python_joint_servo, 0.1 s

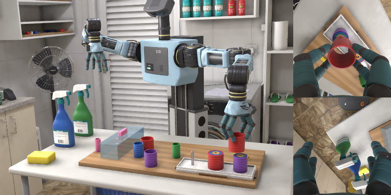R joints 113 52 -83 118 114 -105 -21, 373 -170 1168, 0 0 -100, 0 100 0, 112, tips 19 -66 131, 19 66 131, -19 66 131, -19 -66 131. L joints 83 95 -86 63 -87 88 -46, 318 694 989, 0 -2 -100, 97 -24 0, 40, tips 19 27 131, 19 -29 131, -19 -29 131, -19 28 131. Torso joints 735. Base. Camera 1339 1514 1414, -59 -78 -21, -79 61 -4
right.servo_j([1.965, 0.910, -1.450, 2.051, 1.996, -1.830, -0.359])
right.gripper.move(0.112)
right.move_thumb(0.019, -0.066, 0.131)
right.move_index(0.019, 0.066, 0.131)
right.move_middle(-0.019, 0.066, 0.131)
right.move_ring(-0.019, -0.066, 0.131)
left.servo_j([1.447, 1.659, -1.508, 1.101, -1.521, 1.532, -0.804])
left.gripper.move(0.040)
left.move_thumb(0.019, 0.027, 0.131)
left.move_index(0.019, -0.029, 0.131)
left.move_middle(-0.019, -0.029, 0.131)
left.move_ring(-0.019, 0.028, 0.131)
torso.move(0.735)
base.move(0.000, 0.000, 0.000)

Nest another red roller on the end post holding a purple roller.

right.servo_j([1.965, 0.911, -1.450, 2.052, 1.997, -1.831, -0.359])
left.servo_j([1.430, 1.622, -1.518, 1.012, -1.521, 1.503, -0.865])
left.gripper.move(0.025)
left.move_thumb(0.019, 0.018, 0.129)
left.move_index(0.019, -0.012, 0.127)
left.move_middle(-0.019, -0.013, 0.127)
left.move_ring(-0.019, 0.012, 0.127)
